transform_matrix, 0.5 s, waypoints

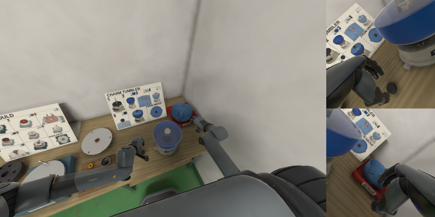R 468 -335 117, 30 -8 -95, 94 17 28, 46, tips 17 15 123, 26 78 124, 6 78 124, -13 40 67. L 418 54 75, -1 0 -100, -96 29 1, 46, tips 16 -15 124, 26 -78 125, 6 -78 124, -13 -40 66. Base. Head -14 49. Camera 126 -20 770, 64 -16 -75, -25 -97 0
right matrix: -0.137 0.944 0.301 0.468 0.982 0.169 -0.083 -0.335 -0.129 0.285 -0.950 0.117; gripper: 0.046; thumb: 0.017 0.015 0.123; index: 0.026 0.078 0.124; middle: 0.006 0.078 0.124; ring: -0.013 0.040 0.067
left matrix: -0.291 -0.957 -0.007 0.418 -0.957 0.291 0.004 0.054 -0.002 0.008 -1.000 0.075; gripper: 0.046; thumb: 0.016 -0.015 0.124; index: 0.026 -0.078 0.125; middle: 0.006 -0.078 0.124; ring: -0.013 -0.040 0.066
base: 0.000 0.000 0.000
head: -0.251 0.848

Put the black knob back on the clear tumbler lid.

right matrix: -0.137 0.944 0.301 0.468 0.982 0.169 -0.083 -0.336 -0.129 0.285 -0.950 0.117; index: 0.027 0.078 0.124; middle: 0.006 0.077 0.124; ring: -0.013 0.040 0.066
left matrix: -0.291 -0.957 -0.007 0.418 -0.957 0.291 0.004 0.051 -0.002 0.008 -1.000 0.021; index: 0.027 -0.078 0.125
